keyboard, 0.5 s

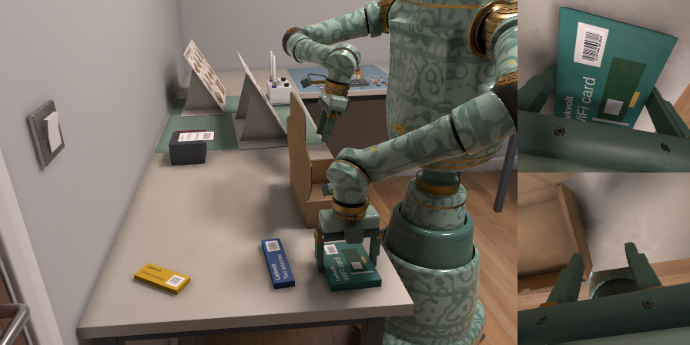R 169 434 1148, -24 97 -2, -11 0 99, 50. L 162 557 717, 1 100 0, 99 -1 11, 101. Base. Camera 1370, -2 43 90, 100 4 0

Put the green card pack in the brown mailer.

L> w1 x5
